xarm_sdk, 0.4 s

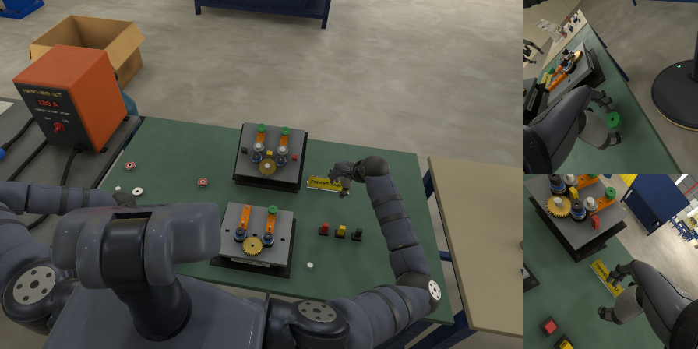R 620 -323 133, 0 0 -100, 94 34 0, 48, tips 15 15 124, 24 78 126, 6 78 125, -10 40 65, -21 39 59. L 361 177 19, 0 0 -100, 1 100 0, 45, tips 15 -17 124, 23 -77 126, 6 -76 125, -10 -40 66, -21 -39 59. Base. Camera -96 -145 938, 67 7 -74, 15 -99 4
right.set_servo_cartesian([620.0, -322.7, 133.3, 179.8, 0.0, 110.0])
right.set_gripper_position(425)
right.move_thumb(15.3, 15.4, 124.3)
right.move_index(24.2, 78.4, 125.7)
right.move_middle(6.4, 78.4, 125.1)
right.move_ring(-9.8, 39.7, 65.5)
right.move_little(-21.4, 39.3, 59.4)
left.set_servo_cartesian([361.0, 177.4, 18.9, 180.0, 0.1, 179.6])
left.set_gripper_position(396)
left.move_thumb(15.0, -16.8, 124.3)
left.move_index(23.2, -76.7, 125.5)
left.move_middle(5.9, -76.5, 124.8)
left.move_ring(-9.8, -40.3, 66.0)
left.move_little(-21.0, -39.1, 59.3)
base.move(0.0, 0.0, 0.0)

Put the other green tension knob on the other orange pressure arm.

right.set_servo_cartesian([619.9, -322.9, 133.2, 179.8, 0.0, 110.0])
right.set_gripper_position(428)
right.move_thumb(15.4, 14.7, 124.3)
right.move_index(23.4, 78.8, 124.8)
right.move_ring(-9.9, 39.9, 65.1)
right.move_little(-21.3, 39.2, 59.1)
left.set_servo_cartesian([360.9, 177.3, 19.1, 180.0, 0.1, 179.6])
left.set_gripper_position(297)
left.move_thumb(15.0, -22.8, 124.3)
left.move_index(23.2, -70.5, 125.5)
left.move_middle(5.9, -70.6, 125.1)
left.move_ring(-9.8, -40.4, 66.1)
left.move_little(-21.1, -39.3, 59.2)
base.move(-0.2, 0.0, 0.0)
